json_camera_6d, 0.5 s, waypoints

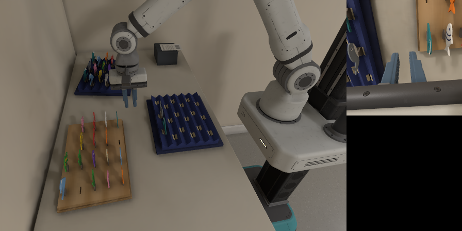R -145 -43 759, -5 75 66, -97 11 -20, 16. Base. Camera 590, 6 -75 -65
{"arm": {"position": [-0.145, -0.043, 0.759], "rotation": [0.222, 0.652, -0.725, -0.974, 0.110, -0.199], "gripper": 0.016}, "base": [0.000, 0.000, 0.000]}

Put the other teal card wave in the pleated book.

{"arm": {"position": [-0.193, -0.027, 0.750], "rotation": [0.233, 0.651, -0.722, -0.971, 0.115, -0.210], "gripper": 0.016}, "base": [0.000, 0.000, 0.000]}
